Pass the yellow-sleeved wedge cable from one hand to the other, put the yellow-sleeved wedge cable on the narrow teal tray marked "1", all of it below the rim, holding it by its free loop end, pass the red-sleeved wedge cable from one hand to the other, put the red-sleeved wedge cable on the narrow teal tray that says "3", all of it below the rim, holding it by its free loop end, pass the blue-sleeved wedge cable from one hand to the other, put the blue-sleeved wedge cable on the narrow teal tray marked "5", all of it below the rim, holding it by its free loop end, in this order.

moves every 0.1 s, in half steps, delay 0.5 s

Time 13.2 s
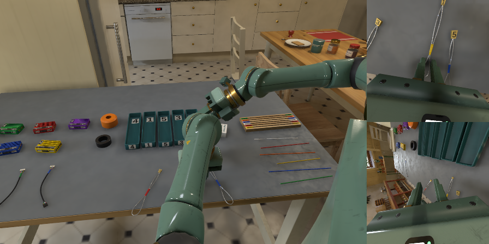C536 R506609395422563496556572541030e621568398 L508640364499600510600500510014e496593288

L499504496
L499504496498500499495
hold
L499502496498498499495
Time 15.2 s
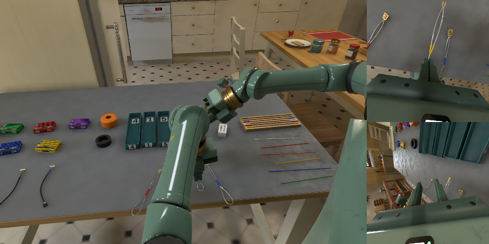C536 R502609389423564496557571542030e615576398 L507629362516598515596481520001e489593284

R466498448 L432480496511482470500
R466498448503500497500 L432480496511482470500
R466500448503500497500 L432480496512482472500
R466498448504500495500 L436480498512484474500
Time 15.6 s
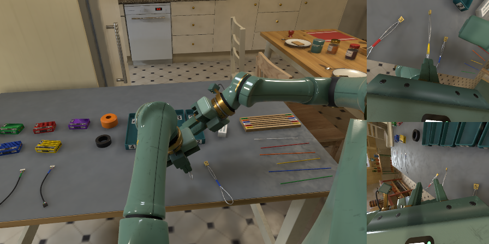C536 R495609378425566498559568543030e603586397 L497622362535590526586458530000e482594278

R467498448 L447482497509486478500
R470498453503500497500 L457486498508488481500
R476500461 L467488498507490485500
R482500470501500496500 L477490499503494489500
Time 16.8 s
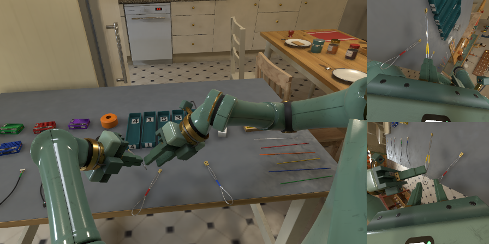C536 R478609353430571501564562547030e573597388 L469613360558564551552423538000e473592271

R487508496484502489500
R484510497483504489500
R486510498484502489500
R484512497
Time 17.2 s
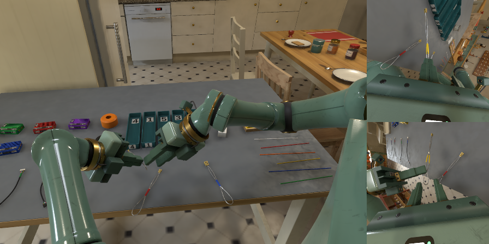C536 R478608353430571501563562547030e573597388 L469613360557564551552424538000e473592271

R482516497497500497500
R490512497
R498504499
hold
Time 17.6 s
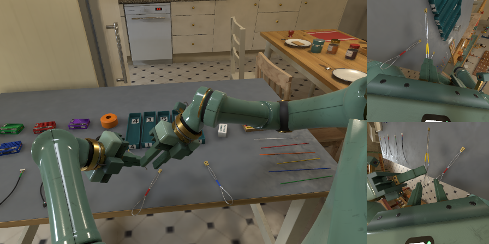C536 R475611353436577494569561539030e569596388 L469613360557564551552424538000e473592271

R500498500502500501470
R500498500
hold
hold
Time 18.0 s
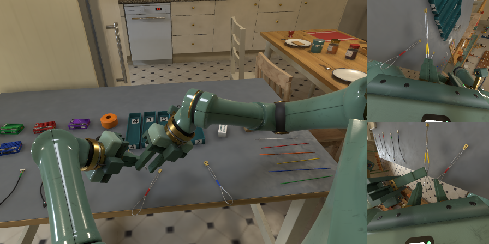C536 R473613353437577493570560538030e568597386 L469613360557564551552424538000e473592271

L502500501
hold
L502500501500500500530
R501498498
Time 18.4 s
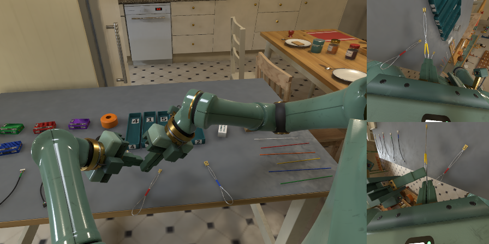C536 R473613353437578493570560538001e568597386 L469613360557564551552424538000e473592271

hold
hold
L497496497
L482480484
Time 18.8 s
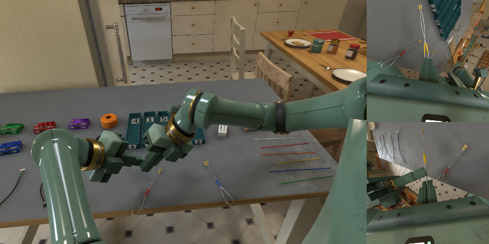C536 R473613353437578493570560538001e568597386 L469613360557564551552424538005e473592271

R501500502 L467464469500502500500
R499500516502504494500 L465464462500506506500
R495502536505510489500 L473476465498512512500
R493504558511514484500 L487494475497520518500
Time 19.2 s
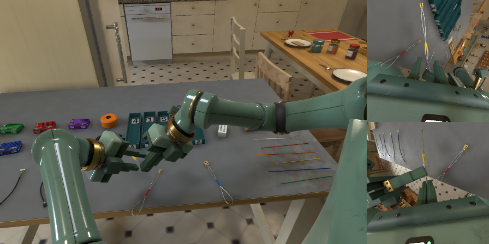C536 R473613353437577493570560538001e568597386 L469613360557564551552424538030e473592271

R491504572514516481500 L496510484496526522500
R492504581515516477500 L505518491494528525500
R491506585516518475500 L508520494494528527500e508488521
R491508585516520475500 L510524495494528525500
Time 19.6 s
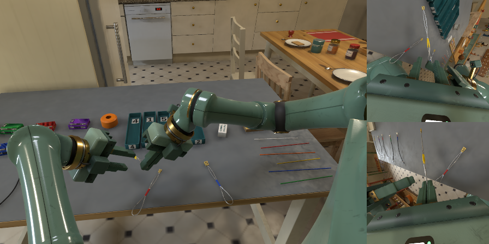C536 R472613356440580497574557537001e566596387 L462607353557567548557426536030e468589268

R494508584518520476500 L510526495494526525500
R494512584518520474500 L510526495494526525500
R493514586518518474500 L510526495494528525500
R491518585516518475500 L510526495494528527500
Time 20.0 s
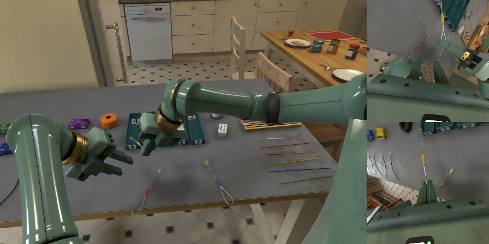C536 R470615373454588512586540532001e561589389 L462610351552578535575439526030e468585271

R492520583515518479500 L509524497494526527500
R494518569513514483500 L509524497494526525500
R497516553513512485500 L507524496494528525500
R497514539510508488500 L507526496494528525500
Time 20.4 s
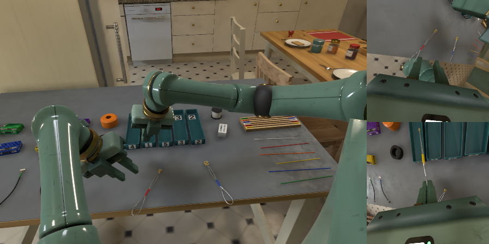C536 R468618392474592528595520524001e552583389 L464616350542588522589455511030e470584274

R498510529507506492500 L507524496494526525500
R499506516 L509522497494526525500
L509522498495526524500
L507520498496522520500
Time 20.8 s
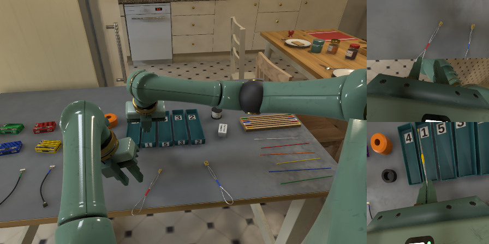C536 R467622407491592539599504514001e544579385 L466621349527596511596473494030e472585276

L505514497497518516500
L502510499498514514500
L502508499499510510500
hold
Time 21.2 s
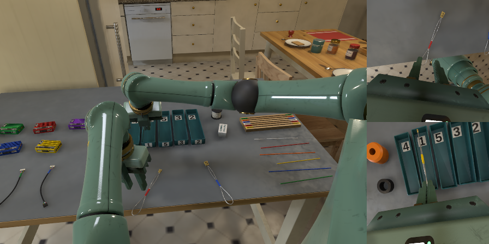C536 R466624411496591542599500511001e541577383 L468627349511599503596490475030e475587278

hold
hold
hold
R501524502502502501500
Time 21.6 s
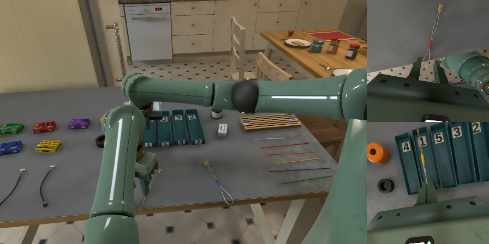C536 R466624411495591542599500511001e541577383 L468629349501600500594499465030e476588278

R503548505502504501500
R501554504
R501544502
R501534498
R501524498
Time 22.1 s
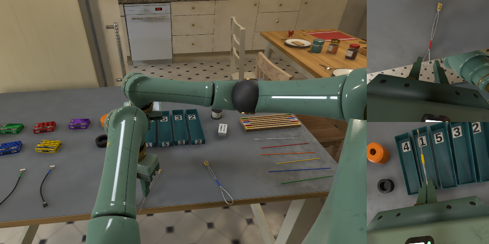C536 R466624411495591542599500511001e541578383 L468630349500600500593500464030e476588278

R501512498
hold
hold
R502498501
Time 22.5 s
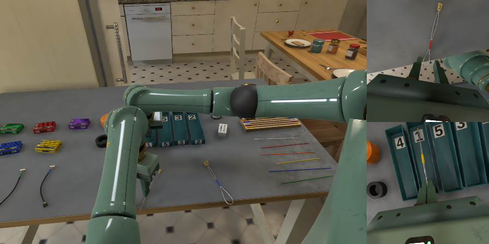C536 R466635412496590542600500509001e540581380 L468630349501600500593500464030e476588278

hold
hold
hold
hold
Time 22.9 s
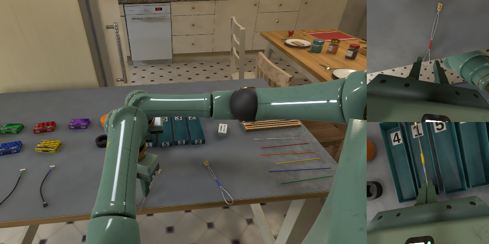C536 R466637412496590543600500510001e540582380 L468630349501600500593500464030e476588278

hold
hold
hold
hold
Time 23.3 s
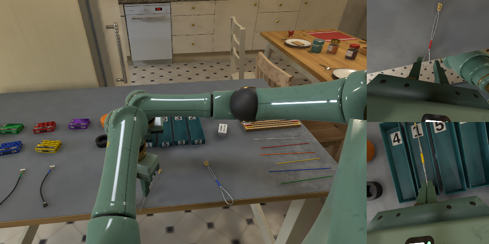C536 R466637412496590542600500510001e541582380 L468630349501600500593500464030e476588278

R500498500500500500513
hold
hold
R502498499
hold
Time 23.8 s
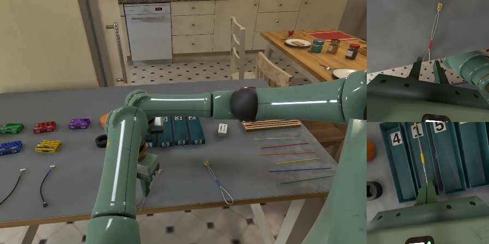C536 R466637412496590542600500509001e541582380 L468630349501600500593500464030e476588278

R502484499 L502514501
R500464500 L501532502499498502500
R500454500 L501540502
R501460498500500500516 L501536502
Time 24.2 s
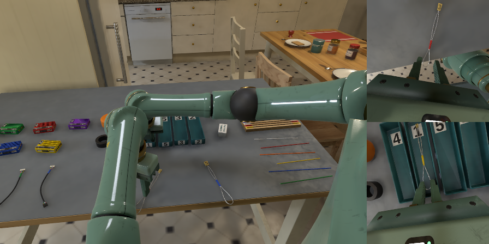C536 R466637412496590542600500510014e541582380 L468630349501600500593500464030e476588278

R501464498 L500528500
R500462500 L501522498
R500462500 L501516498
R501468498 L500512500
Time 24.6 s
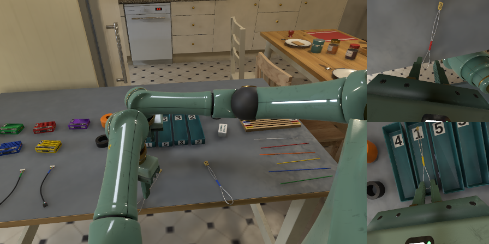C536 R466632412496590543600500509014e541580381 L468634349500600500594500465030e478590278

R502478499 L500506500
hold
hold
hold
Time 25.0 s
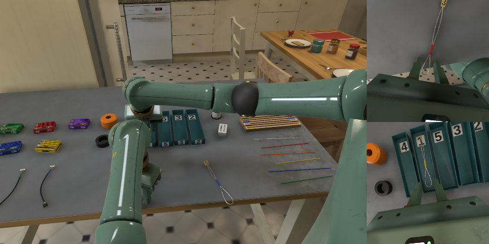C536 R466624412496590543600500510030e541578383 L469641349500600500594500465030e479591278

hold
hold
hold
hold
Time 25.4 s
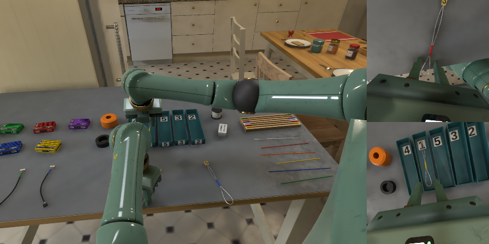C536 R467621412496590543600500509030e541577383 L469641349500600500594500465030e479591278

hold
hold
hold
hold
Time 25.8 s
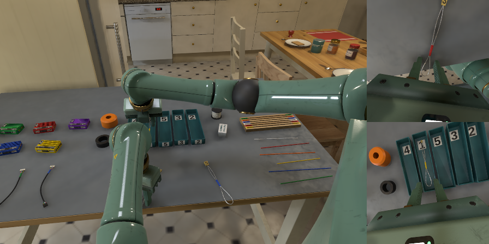C536 R467621412496590543600500509030e541577383 L469641349500600500594500465030e479591278

hold
hold
hold
L500504500500500500494
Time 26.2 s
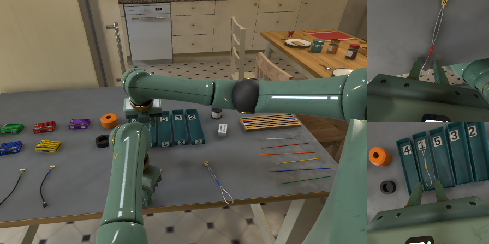C536 R467621412496590543600500509030e541577383 L469641349500600500594500465030e479591278

L500502500
hold
L500502500502500501494
hold
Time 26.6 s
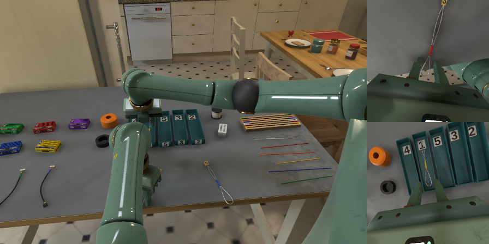C536 R467621412496590543600500509030e541577383 L469641349500600500594500465030e479591278

L500502500500498500494
hold
L500502500500500500496
hold
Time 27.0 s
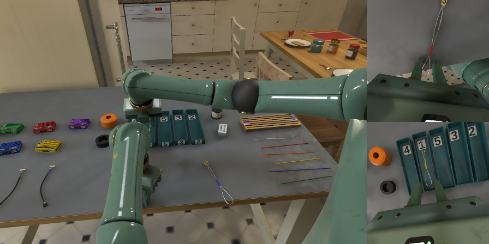C536 R467621412496590543600500509030e541577383 L468641349500600500594500465018e479591278

L501502498500500500497
hold
L501502498500500500497
hold
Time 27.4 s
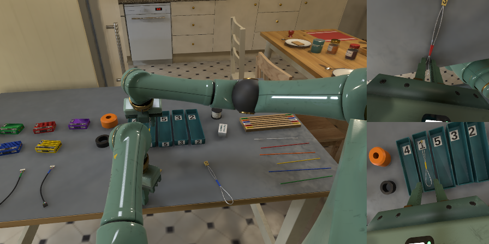C536 R467621412496590543600500509030e541577383 L468641349500600500594500466008e479591278

L500498500501498498500
L500486500502492492500
L501468498502484488500
R500498500 L501452498501478482500
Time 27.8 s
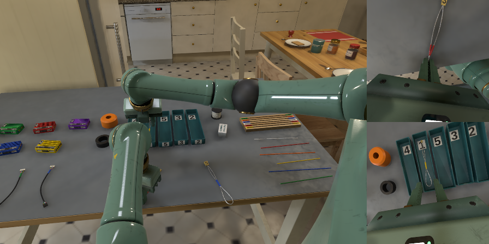C536 R467621412496590543600500509030e541577383 L468641349500600500594500466001e479591278

L500444500502474478500
L499442504503470476500
L496446505503470476500
L498460506503470476500
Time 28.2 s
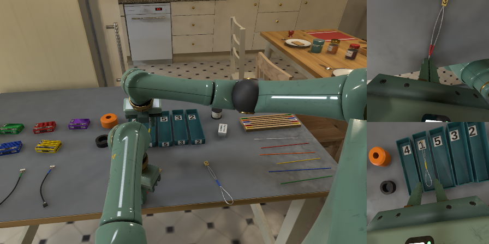C536 R466621412496590542600500509030e541577383 L468638349505600501596496471001e478591278

R502498494499500502500e505496506 L500474506503472476500e496496501
R504496474495494509500 L500480506503472476500
R508490452493488517500 L502480509503470476500
R512488433491484524500 L502480509503470476500
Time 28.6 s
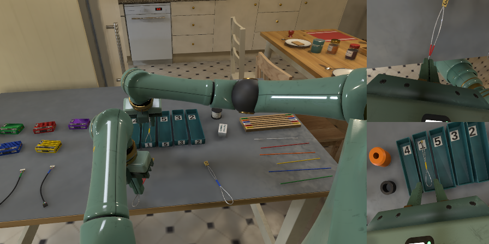C536 R466621412496590543600500509030e541577383 L468627350519598505598482489001e475586278

R512484420489480528500 L500480508503470476500
R511484414489480530500 L498480508505470476500
R512484412489480530500 L497480510505472476500
R514484410486478531500 L497480510503472476500
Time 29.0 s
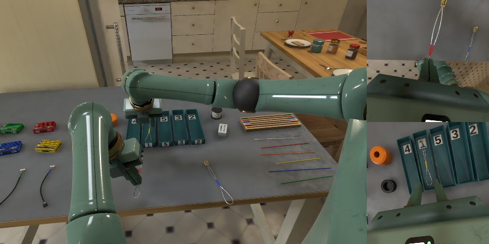C536 R467620408491591540599505512030e545579386 L468622351534593513593465509001e473585278

R514482410486478531500 L497482510502472478500
R514480410486478531500 L498484508503476482500
R514480410489478530500 L498486508503482484500
R514480410489480530500 L498488506502486488500
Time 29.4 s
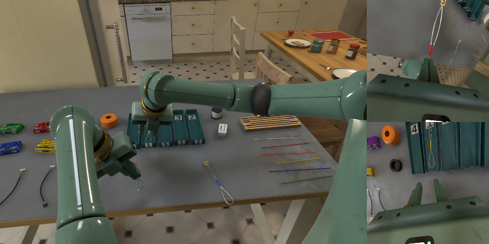C536 R469617391467589531593526525030e558586390 L467618353546585525581449527001e472586276

R513482414489480530500 L499492504502488492500
R512484424490482526500
R512486439492486520500 L500498500501498498500
R509488455493488515500
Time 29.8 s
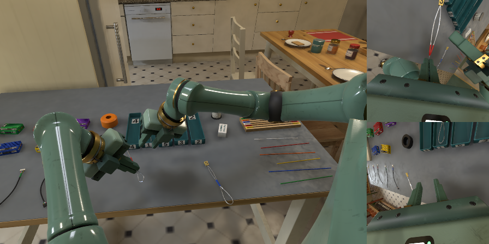C536 R472613372443581516580549535030e568593390 L467614355552577535566437540001e471587274

R505492468495492511500
R503496482498496508500
hold
hold
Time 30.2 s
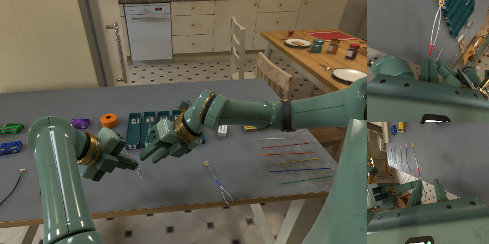C536 R475610355427568501563566540030e575598388 L466613356554574540560433544001e471588273

hold
R490512493
R479524487
R476524489e484508489
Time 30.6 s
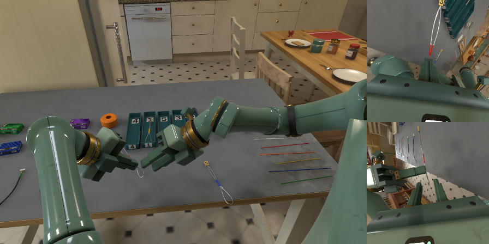C536 R476608350422563496556572541030e577600387 L466613356554574540560433544001e471588273

R481518494
R490508499
hold
hold
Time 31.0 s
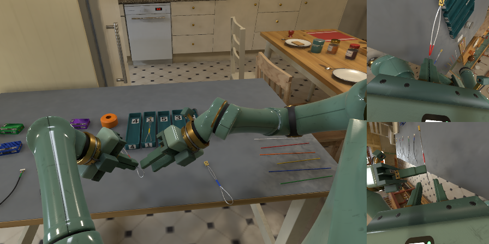C536 R475610349422563496556572541030e575602385 L466613356554574540560433544001e471588273

R501500498500500500470
hold
hold
hold
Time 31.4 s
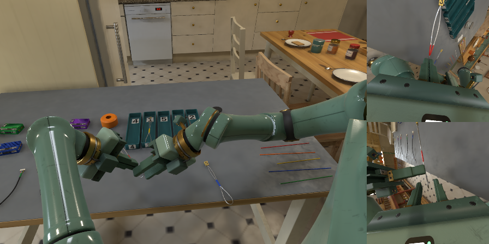C536 R471613348422563496556572541030e574602384 L466613356554574540560433544001e471588273

hold
hold
L500498500500500500529
hold
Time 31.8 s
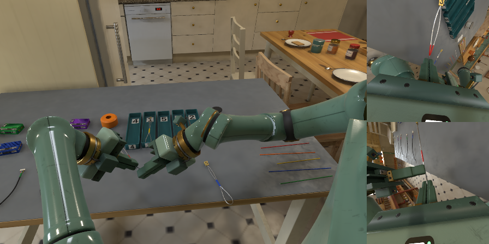C536 R471613348422563496556572541001e574602384 L466613356554574540560433544001e471588273

hold
L502500499
L499496498
L485478487
R503498503 L471460477
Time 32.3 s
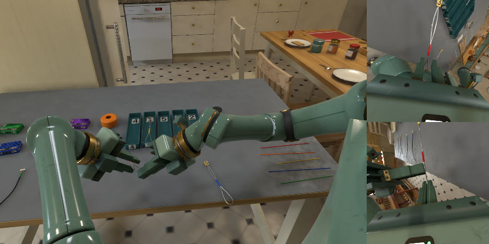C536 R471613348422563496556572541001e574602384 L466613356554574540560433544030e471587273

R507498517502504494500 L466452473
R512500535504508487500 L470454476
R518502558508512481500 L474462482
R524504572509514478500 L479472485
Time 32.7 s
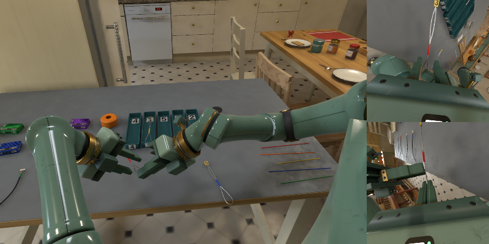C536 R471613348422563496556572541001e574602384 L464610355554574540560433544030e470587272

R530502582510518474500 L490482491
R531502584511520472500
R531504584511518470500
R531504584511518470500 L500500500
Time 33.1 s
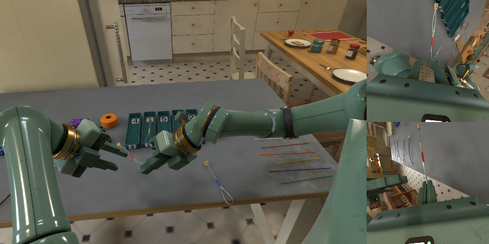C536 R474614355428569502564566540001e574599387 L458602350554574540560433544030e465582270

R531506584511520472500
R534508583512520472500
R534510583513518471500
R533512585511518470500
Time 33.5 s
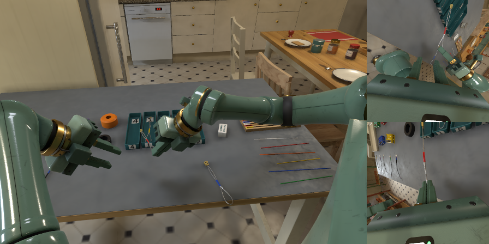C536 R480615373444581516580548535001e574592392 L457600349554574540560433544030e463581269

R532514583511518472500
R531516576509518476500
R527516564508516480500
R520512552508512481500
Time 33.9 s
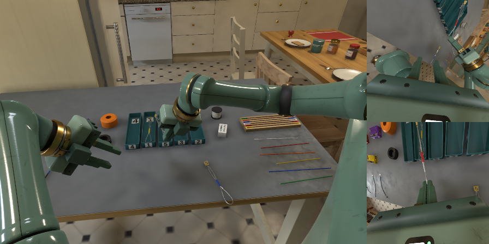C536 R487617391465589529592527527001e573586396 L457600349554574540560433544030e464581269

R516510538507508485500
R513506527505506491500
R508502515
hold
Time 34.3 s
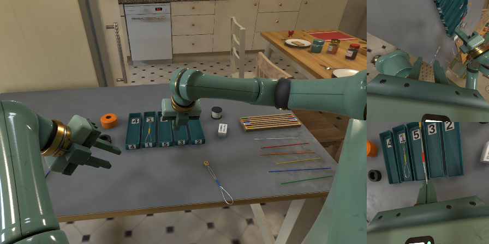C536 R493621409488591539599507514001e571583397 L457600349554574540560433544030e464581269

hold
hold
hold
hold
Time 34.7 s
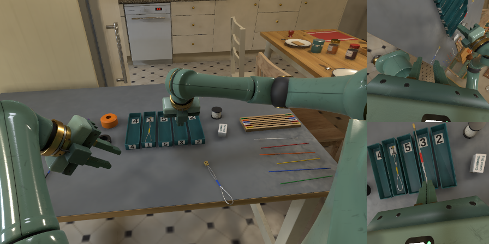C536 R495622414495591542599500511001e570582397 L457600349554574540560433544030e464581269

L502498499
R501500498501500498500
L501498498
hold
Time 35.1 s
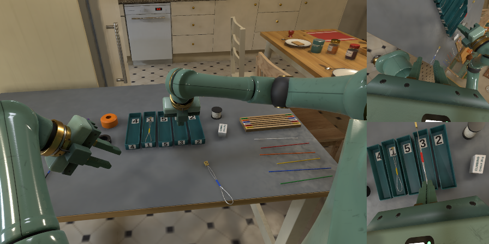C536 R495622414495591542599500511001e570582397 L457600349554574540560433544030e464581269

hold
R501520502500502500500
R503540505500504500500
R503548503
R502542501
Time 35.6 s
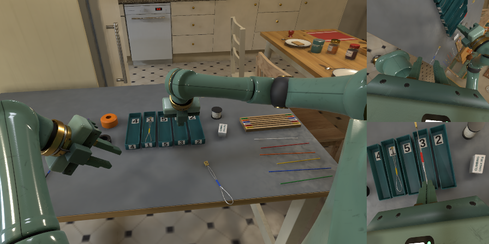C536 R495622414496591542599500511001e569582397 L457600349554574540560433544030e463581269

R502536501
R501528498
R501524498
R500518500
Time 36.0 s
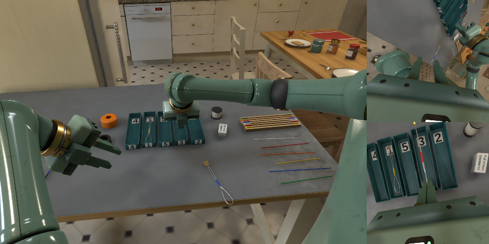C536 R495628415497591542600499509001e569585396 L457600349554574540560433544030e463581269

hold
hold
hold
hold
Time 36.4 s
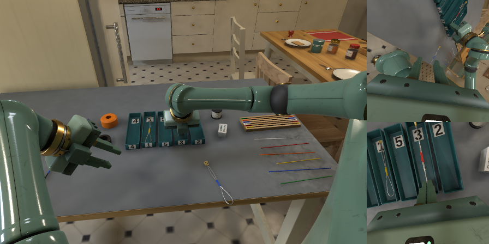C536 R495635415497591542600499509001e570587394 L457600349554574540560433544030e463581269

R501500498
hold
hold
R500498500500500500513
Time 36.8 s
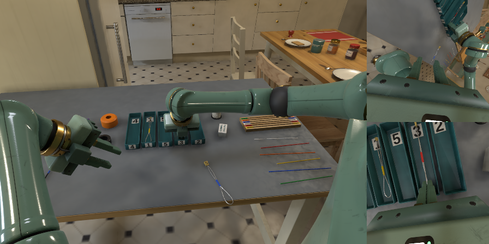C536 R495637415496591542600499509001e570588394 L457600349554574540560433544030e463581269

hold
hold
hold
R502498499
